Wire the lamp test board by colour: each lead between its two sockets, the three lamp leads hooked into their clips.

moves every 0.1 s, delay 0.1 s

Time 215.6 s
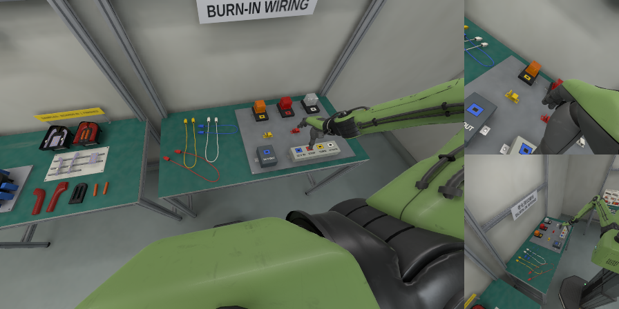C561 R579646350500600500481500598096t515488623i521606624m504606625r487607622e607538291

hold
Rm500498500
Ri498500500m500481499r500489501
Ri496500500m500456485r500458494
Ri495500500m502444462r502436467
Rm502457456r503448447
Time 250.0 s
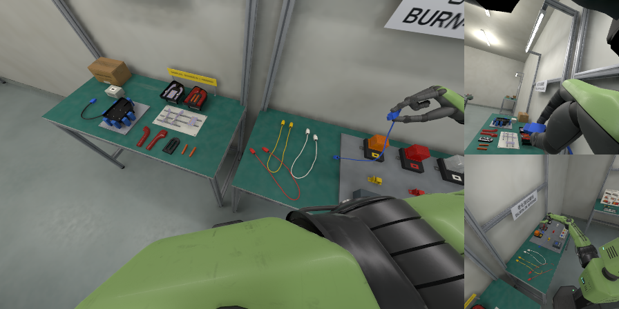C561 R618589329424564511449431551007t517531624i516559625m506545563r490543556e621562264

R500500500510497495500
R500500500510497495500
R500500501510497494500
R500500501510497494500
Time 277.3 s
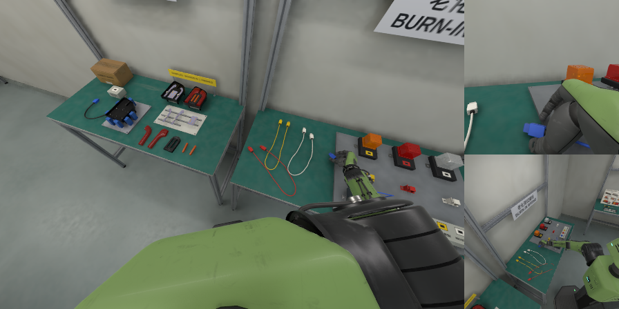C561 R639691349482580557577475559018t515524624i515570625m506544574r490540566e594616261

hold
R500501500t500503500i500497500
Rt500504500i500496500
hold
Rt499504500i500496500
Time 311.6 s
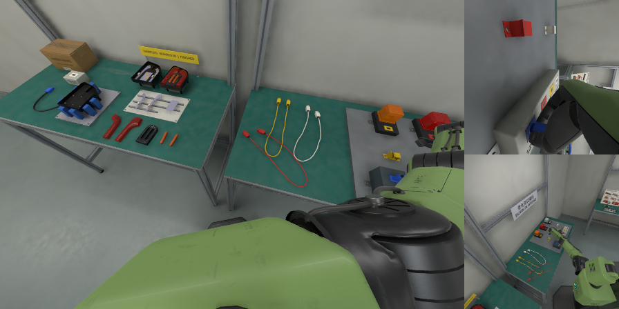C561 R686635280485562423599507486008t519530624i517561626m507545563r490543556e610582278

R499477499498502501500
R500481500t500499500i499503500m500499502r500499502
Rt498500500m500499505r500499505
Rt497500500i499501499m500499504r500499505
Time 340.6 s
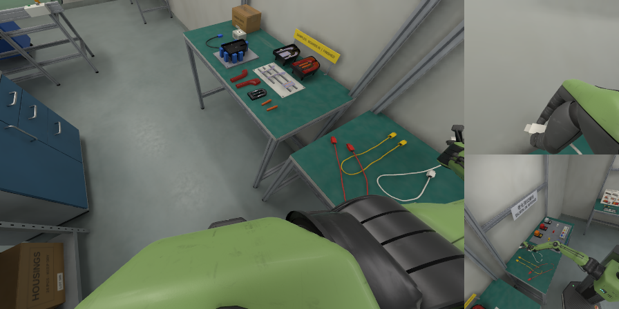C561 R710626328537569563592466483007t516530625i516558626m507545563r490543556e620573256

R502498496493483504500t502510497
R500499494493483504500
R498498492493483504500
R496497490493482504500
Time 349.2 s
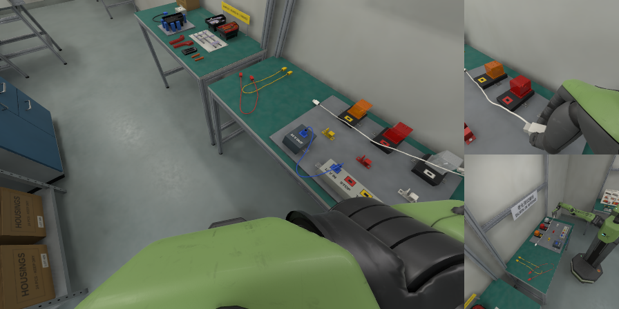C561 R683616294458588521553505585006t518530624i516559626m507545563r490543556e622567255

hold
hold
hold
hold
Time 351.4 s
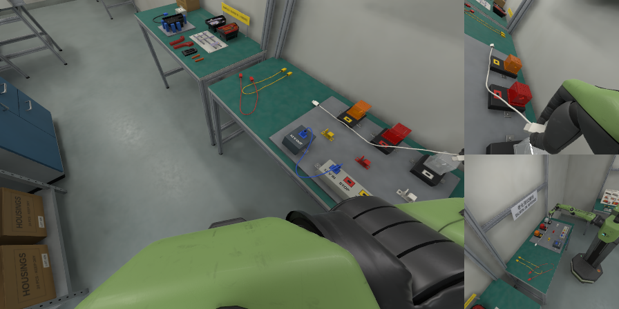C561 R692618309515596524491477597006t517530624i516559626m507545563r490543556e621566258

R500504506502488486500
R500505506502488486500
R499506506502487486500
R498508505502487485500
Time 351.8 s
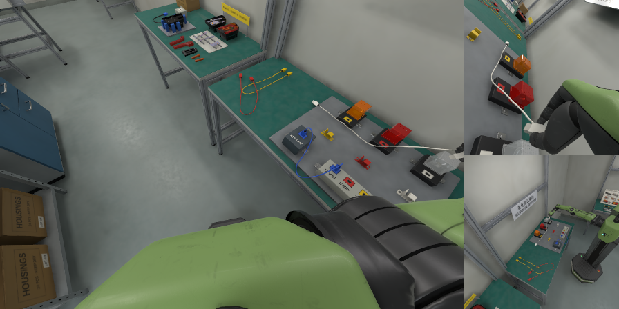C561 R693620312529590531470478593006t517530624i516559626m507545563r490543556e621567258

R498510504502487485500
R498511502502488486500
R498511502502488486500
R498512500502488486500
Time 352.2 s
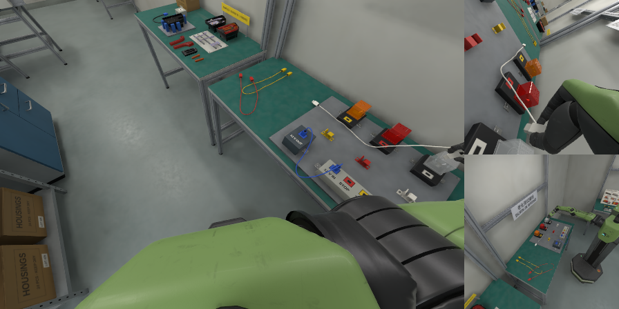C561 R693624314541582539450484585006t517530624i516559626m507545563r490543556e621570257

R497515500502488485500
R497518500502489486500
R496521499501491487500
R497520499501494489500
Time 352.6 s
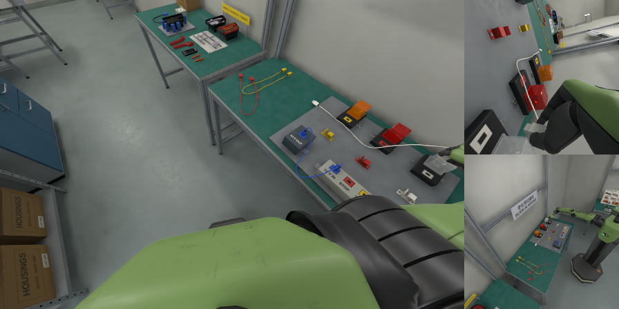C561 R692630314550572548435494576006t517530624i516559626m507545563r490543556e620574255

R498518499501496491500
R498511500501498495500
hold
hold
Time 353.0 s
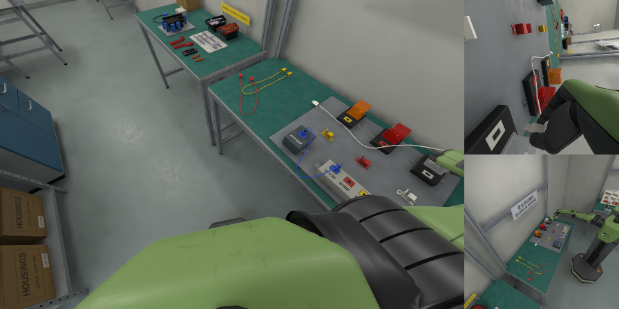C561 R691635314553567551432498573006t517530624i516559626m507545563r490543556e620577254

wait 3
R500499500
Rt499509498
hold
hold
R502503485499500500500
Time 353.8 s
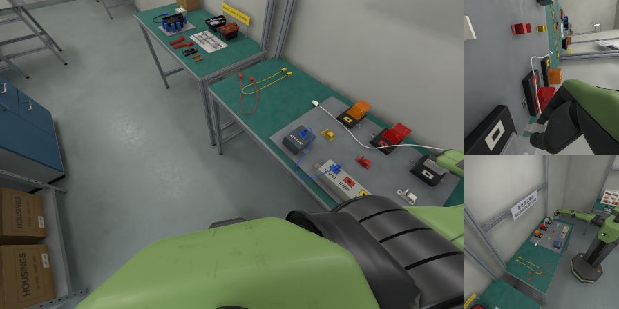C561 R691635314553567551432498574006t516530624i516559626m507545563r490543556e620577254

R504508473497501500500
R503514475497502499500
R501516487
R499512496
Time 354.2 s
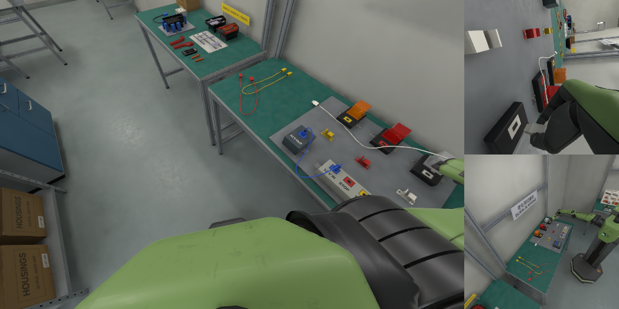C561 R693640306555568548433501575006t516530624i516559626m507545563r490543556e619580252

R499505500500501499500
R500500500
hold
hold
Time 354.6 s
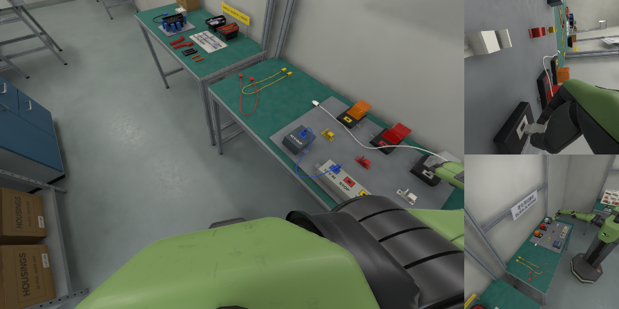C561 R693641305556568548434501575006t516530624i516559626m507545563r490543556e619580251

R499501500
R498503501t502509498
R498505501
R499504500
R499503500
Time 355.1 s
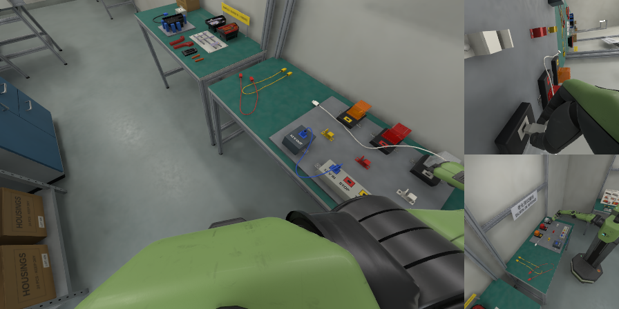C561 R692643306556568548434501575006t517530625i516558626m507545563r490543556e619581251

R500503500500501500500t501510497i502490496
R500504500t501512497i502488496
R500504499t502513496i502486495
R500504499t503515496i503484494
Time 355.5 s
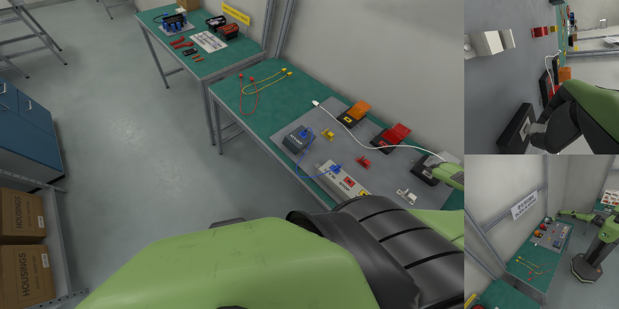C561 R692643306556568547435501576006t516531624i516559626m507545563r490543556e619581251

Rt503516495i503482493
Rt504518494i504480492
hold
hold
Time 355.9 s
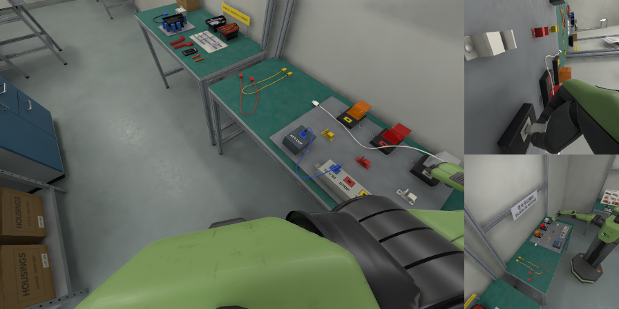C561 R692643306556568548435501576005t516531624i517559626m507545563r490543556e619581251

hold
R501503500499500500500
hold
hold
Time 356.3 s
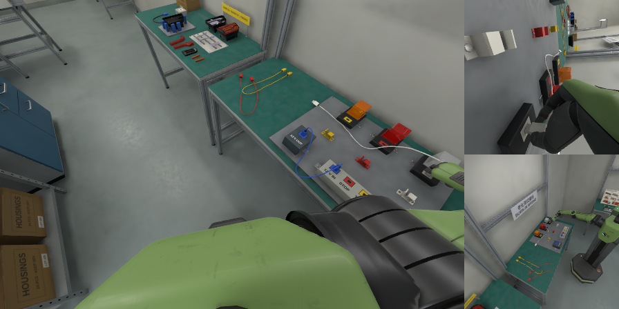C561 R693643306557568547435502576005t517532624i519559626m507545563r490543556e619581251

R500501500
R500499499500500501500
R500500499500499501500
R499500498t503517495
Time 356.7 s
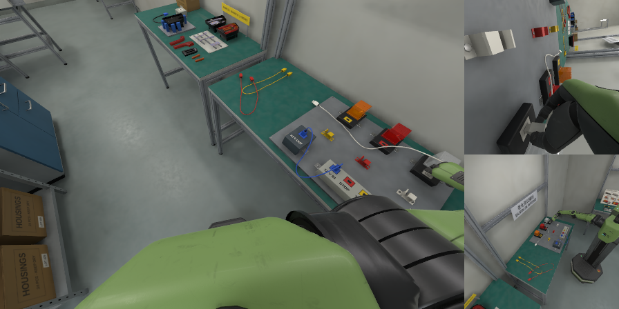C561 R692643305556568547434501575005t518532624i519559626m507545563r490543556e619581251

R500500498500500500500
Rt503516495
Rt503513496i499484494
R500502500t503515495i500482493
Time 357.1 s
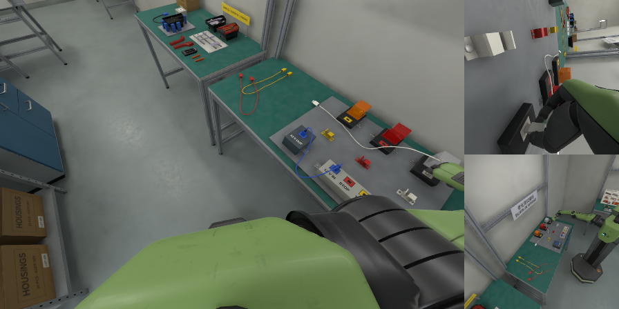C561 R692643305556568548434501575005t519531624i519559626m507545563r490543556e619581251

R500503500t503514496i500483494
Rt501512497i501487496
R500502500500500500500t501514496i501486495
Rt501516495i502484494
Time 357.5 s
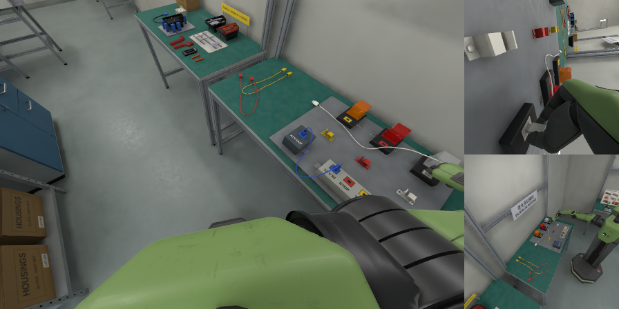C561 R692643305556568547434501575006t519530625i516558626m507545563r490543556e619581251

Rt502519494i503483493
Ri503482493
R500501501
R500499501
R500498500
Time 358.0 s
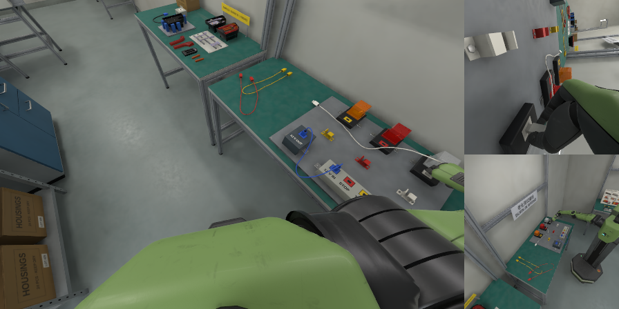C561 R692643305556568547434501575006t519530624i516558626m507545563r490543556e619581251

R499499500t501518495i503484494
R499499499500499500500t500512497i502489496
R499499499500500500500t499509498i501492497
hold
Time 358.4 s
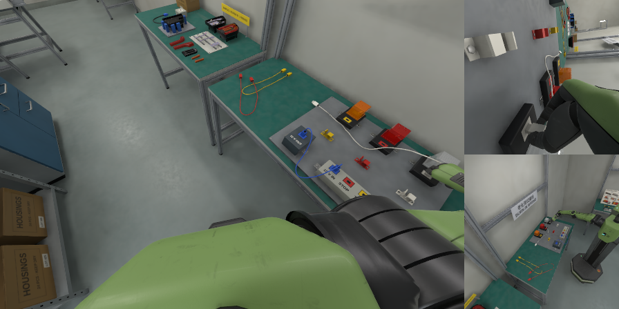C561 R692643305555568548434501575006t519530625i516558626m507545563r490543556e619581251

R500500500
hold
R499502500
hold
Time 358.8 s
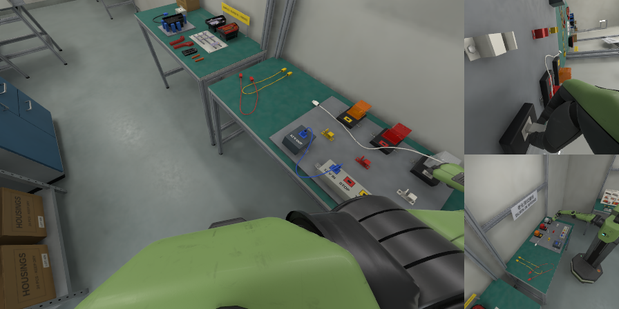C561 R692643305556568548434501575006t518530625i516559626m507545563r490543556e619581251

Ri501490497
Rt501512496i502488496
Rt501514496i502486495
Rt501515495i502484494
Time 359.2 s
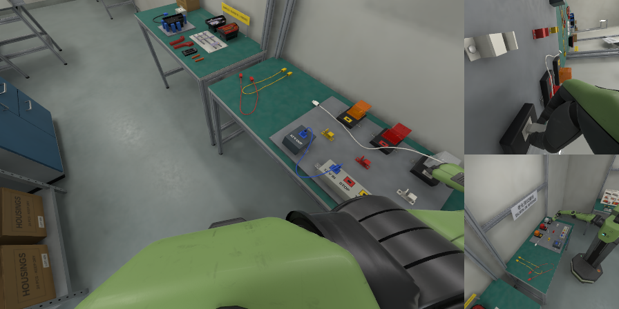C561 R692643305556568548434501575006t518531624i516558626m507545563r490543556e619581251

Rt501518494i503482493
R500499500t501519494i503481493
R500498501
R500498503t501516495i503482493
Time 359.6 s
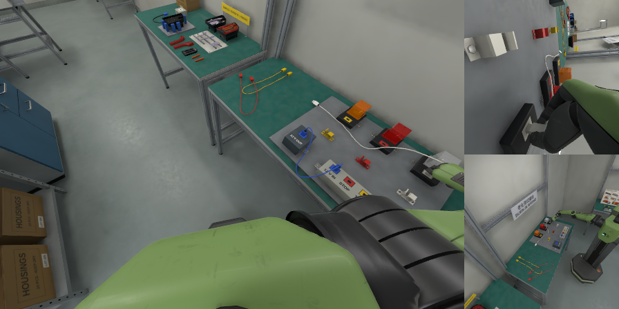C561 R692643305556568548434501575005t518531624i516558626m507545563r490543556e619581251

R500499504t500511497i502488496
R500499502500501499500t500508498i501491497
R501500501
hold
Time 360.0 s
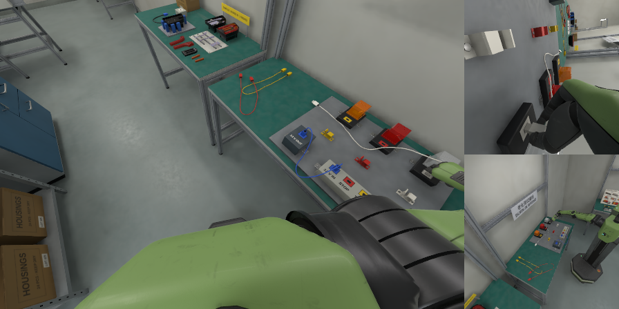C561 R692643306556568547435502576006t518530625i516558626m507545563r490543556e619581251

R500502500
R500502500
R500503501t500510498i501490497
R500502501t501512497i502488496
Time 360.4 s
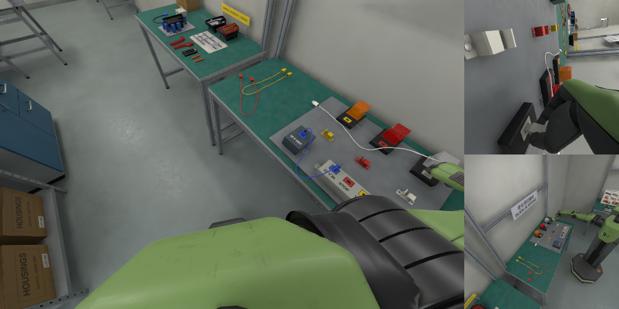C561 R693643306557568547435502576006t517530625i516558626m507545563r490543556e619581251

Rt501514496i502486495
Rt502516495i503485494
Rt502518494i503483493
Rt502519494i504482493
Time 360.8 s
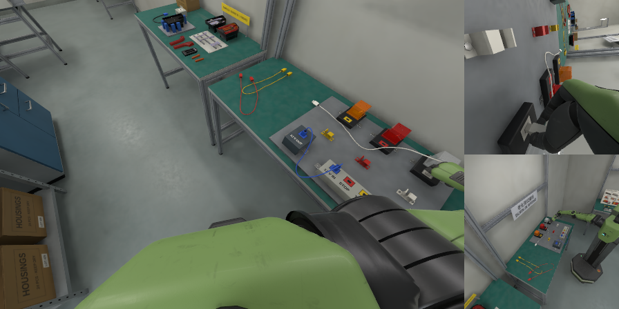C561 R693643306557568547435502576006t517530625i516558625m507545563r490543556e619581251

R500500500i503482493
R500499501
R500499501i501481492
Rt501515496i502486495
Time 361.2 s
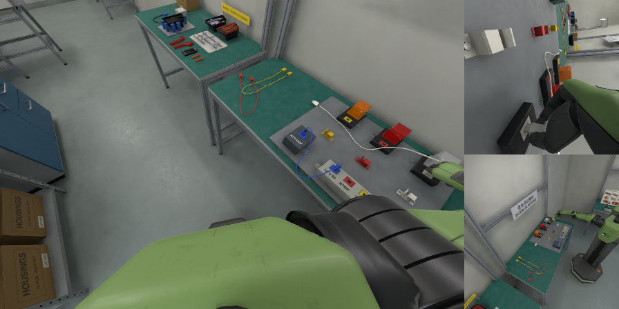C561 R693643306556568547435502576006t518531625i516558625m507545563r490543556e619581251

Rt500509497i501492497
R500500501t500509498
hold
R499501501
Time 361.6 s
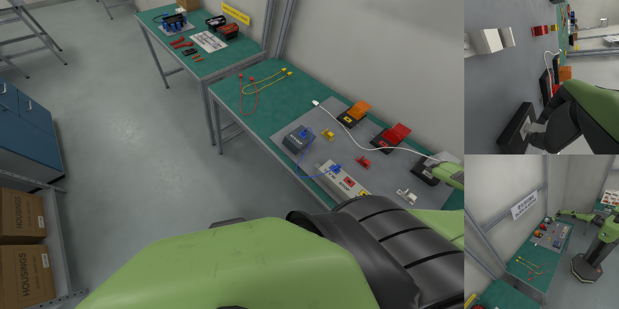C561 R693643306557568547435502576007t517530625i516558625m507545563r490543556e619581251

R499502500
R499502500500500499500
Rt501512497i501490497
Rt502514496i502488496
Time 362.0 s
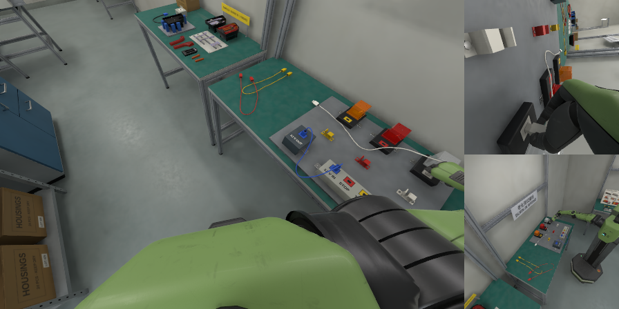C561 R693643306557567547435502576006t517530625i516558625m507545563r490543556e619581251

Rt502515495i502486495
Rt502517494i502484494
Rt502519494i503482493
hold
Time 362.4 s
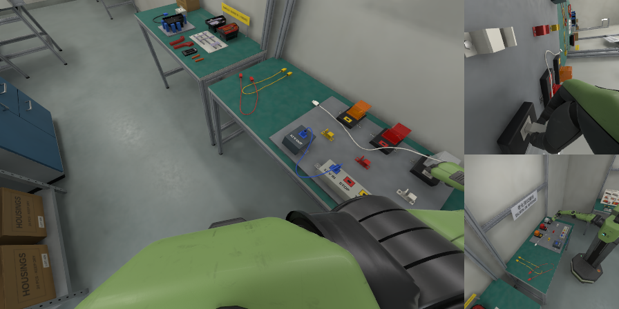C561 R693643306557567547435502576006t517531624i516558625m507545563r490543556e619581251

R500500500
R500500499
R500498499500500501500
R500496499t502514496i503486495
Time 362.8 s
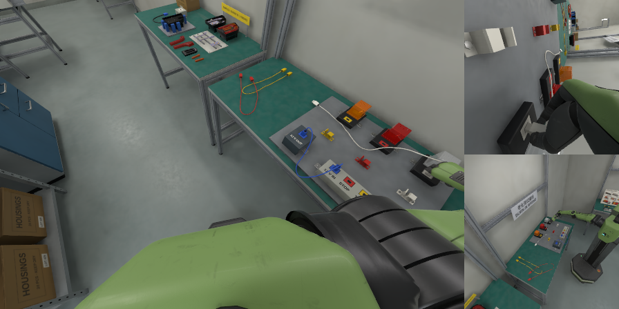C561 R693643306557568547435502576006t517531624i516558625m507545563r490543556e619581251

R500495500t501509498i501491498
R500496500500500500500
Ri501491497
Rt500509498
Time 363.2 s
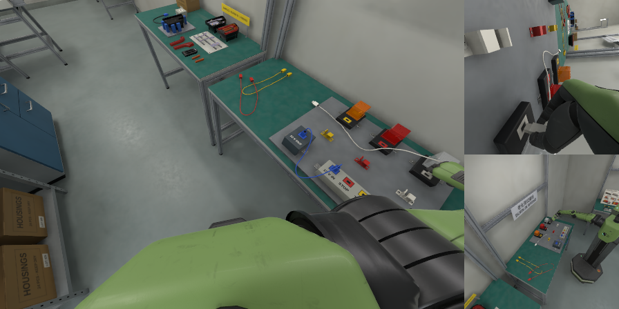C561 R693643306556568547435502576006t518530625i516559626m507545563r490543556e619581251

hold
hold
R500499499503498499500
R499499498505498497500
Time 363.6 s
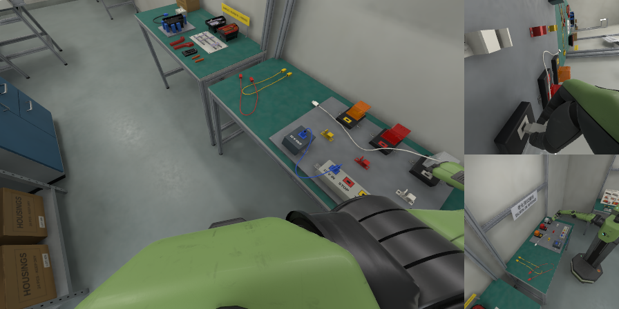C561 R693642306556567548434501575006t517530625i516558626m507545563r490543556e619581251

R499500497506498497500
R499499498505498497500
hold
R500500500502499499500
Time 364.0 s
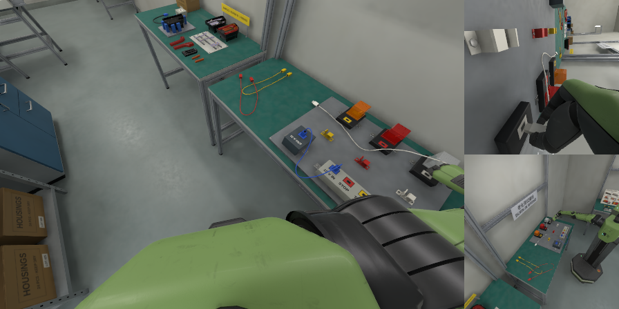C561 R692642305557562554432498573006t517530625i516558626m507545563r490543556e618584252

hold
hold
hold
R499501500
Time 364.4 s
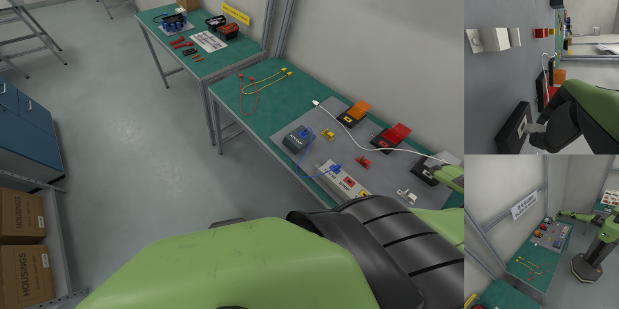C561 R692641305557561555432498573006t517530625i516558626m507545563r490543556e618584252

R499503500
R499504500499501500500
R499504500
R499503500
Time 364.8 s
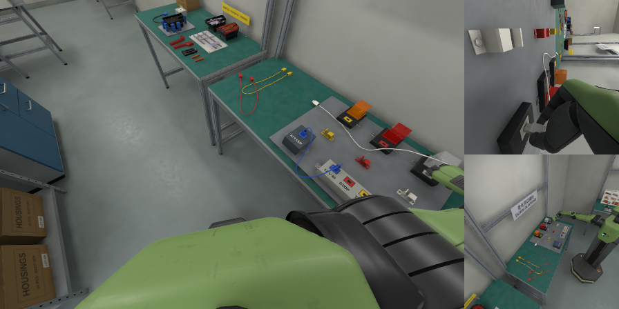C561 R692643305558561554432499574006t517530625i516558626m507545563r490543556e618585252

R499503500500501499500
R500503500
R500503500
Rt501511497i501489497
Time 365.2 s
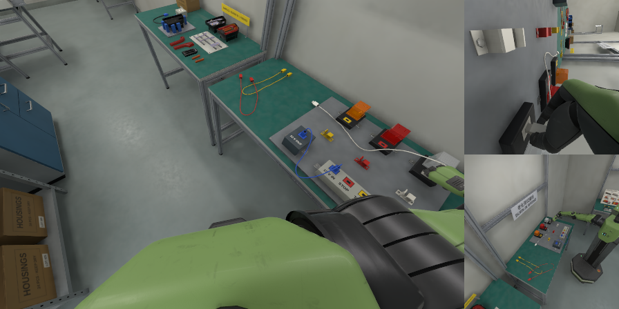C561 R692645305559560553433500574006t517530625i516559626m507545563r490543556e618586252

Rt502513496i502487496
R500502500t502515496i502485495
Rt503516495i503483494
Rt503521493i504479491
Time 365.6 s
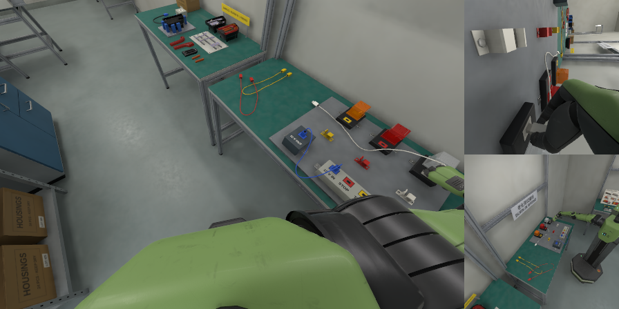C561 R692645305559561553433499574006t517531624i516559626m507545563r490543556e617586252

R500502500t504527489i506473487
R500503500i505472486
Rt503529488i505471486
R500503500500500500500
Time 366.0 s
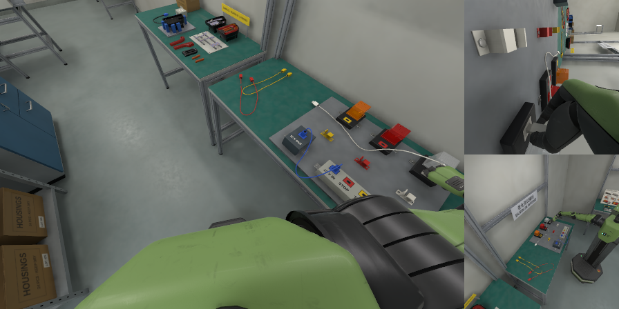C561 R692645305559560553433500574005t517531624i516558626m507545563r490543556e617586252

hold
R500504500
hold
R500504501
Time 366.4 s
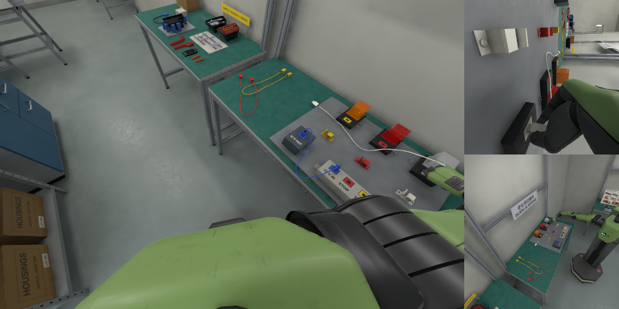C561 R692645305560560553433500575005t517532624i516558626m507545563r490543556e617586252

hold
R500504500
hold
hold
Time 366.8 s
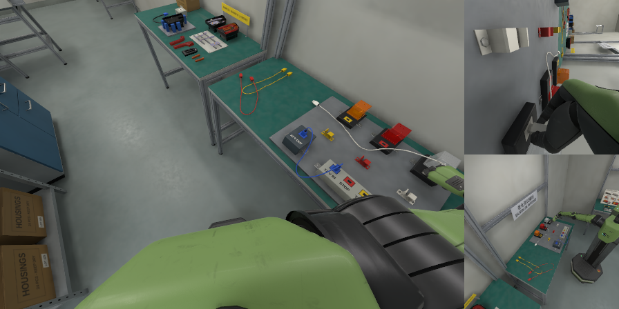C561 R693644305559560553433500574005t516532624i516558626m507545563r490543556e618586252

R501505499500501500500
R501507499499502500500
hold
Rt505527489i506471486
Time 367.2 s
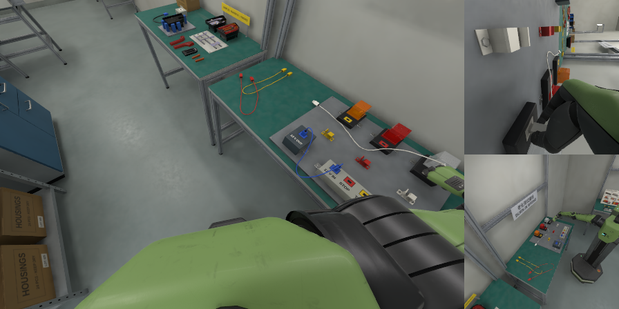C561 R693645305560560553434500575004t516532624i516559626m507545563r490543556e618586252

hold
hold
R500504499500500500500t503514496i503485495
R500502500500500501500t499500500i500499500
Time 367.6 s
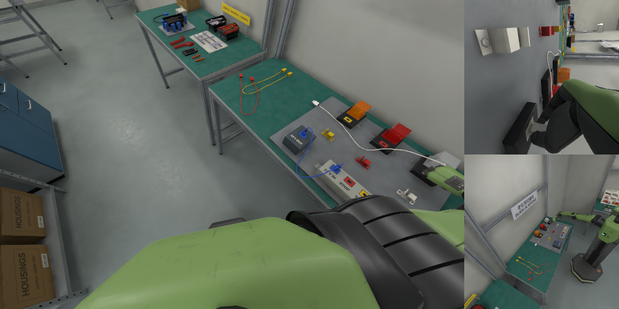C561 R693645305560560553434500575005t516532624i516559626m507545563r490543556e618586252

R500501500500500501500t500499500i500501500
R500498500500499501500t500497500i500502500
R501488500500498501500t500496499i499503499
R502479501501498501500t500495500i499505499m500500502r500499502
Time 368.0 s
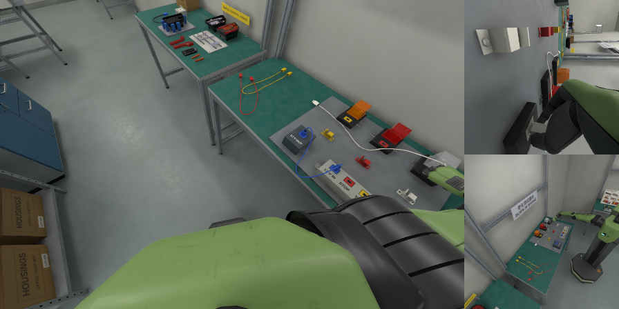C561 R692643305558561554433499574009t516529624i516562626m507545563r490543556e617585252

R502483501501499501500t499498500i499505499m500497504r500499505
R500493500t500501501i500503500m500499507r500499505
Rt499502500m500500504r500499505
Ri500499500m499500503r500499505
